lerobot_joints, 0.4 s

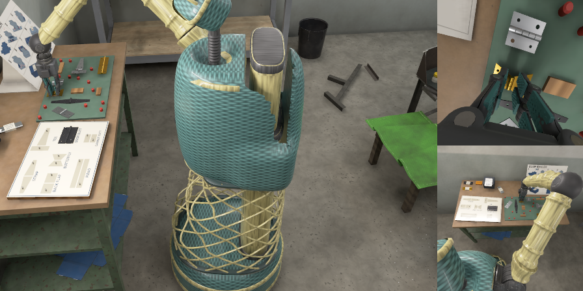R joints 136 19 12 96 -31 -46 100, 793 -284 39, 0 0 -100, -99 -15 0, 20. Torso joints 501. Base. Camera -41 1354 1208, 4 -74 -67, -100 -5 0
{"j1.pos": 136.1, "j2.pos": 18.7, "j3.pos": 11.9, "j4.pos": 95.5, "j5.pos": -30.7, "j6.pos": -46.3, "j7.pos": 99.5, "grip.pos": 18, "t1.pos": 501.0, "forward.pos": 0.0, "left.pos": 0.0, "turn_left.pos": 0.0}

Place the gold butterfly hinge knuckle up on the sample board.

{"j1.pos": 135.9, "j2.pos": 18.7, "j3.pos": 11.8, "j4.pos": 95.5, "j5.pos": -30.7, "j6.pos": -46.0, "j7.pos": 99.5, "grip.pos": 9, "t1.pos": 500.7, "forward.pos": 0.0, "left.pos": 0.0, "turn_left.pos": 0.0}
